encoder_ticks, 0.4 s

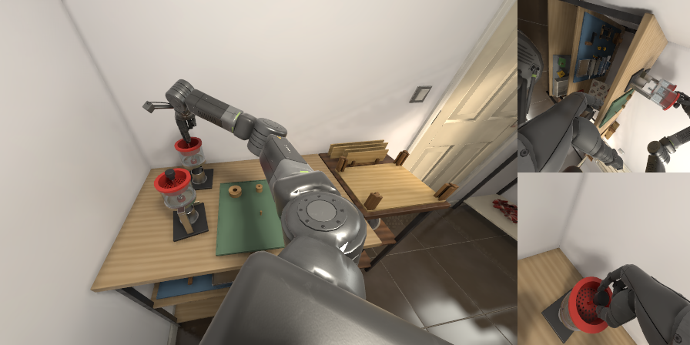R joints 78 55 -58 65 50 -78 40, 597 -516 1119, 1 0 -100, 82 -57 1, 10, tips 10 28 123, 23 64 125, 6 43 66, -9 40 59, -21 40 54. L joints -18 29 -13 115 100 -59 78, 256 47 950, -4 -91 42, -30 41 86, 96, tips 15 12 123, 21 -106 124, 4 -106 125, -13 -107 122, -28 -104 102. Torso joints 380. Base. Head -63 41. Camera 28 -75 1481, 35 -68 -65, -89 -46 0
2941,2672,1384,2790,2621,1162,2505,10,10,28,123,23,64,125,6,43,66,-9,40,59,-21,40,54,1842,2374,1895,3356,3184,1376,2936,96,15,12,123,21,-106,124,4,-106,125,-13,-107,122,-28,-104,102,380,0,0,2048,1333,2509

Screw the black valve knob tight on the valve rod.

2998,2513,1333,2615,2431,930,2937,0,25,55,114,20,37,113,7,44,63,-10,41,57,-21,41,51,1844,2374,1894,3356,3183,1377,2938,96,15,12,123,21,-106,124,4,-106,125,-13,-107,122,-28,-104,102,380,0,0,2048,1333,2509
